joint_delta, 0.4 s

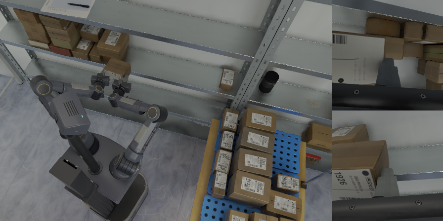R joints -8 53 53 108 42 -69 109, 534 127 1167, 92 30 -25, 30 -95 -4, 0. L joints 19 9 37 131 64 -63 -58, 484 278 1170, 81 47 -34, -50 87 1, 0. Torso joints 576. Base. Camera -242 -592 2583, 43 23 -87, 51 -86 2

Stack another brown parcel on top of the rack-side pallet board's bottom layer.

R495504504501492508503501 L496500507501495511504501 B513497481
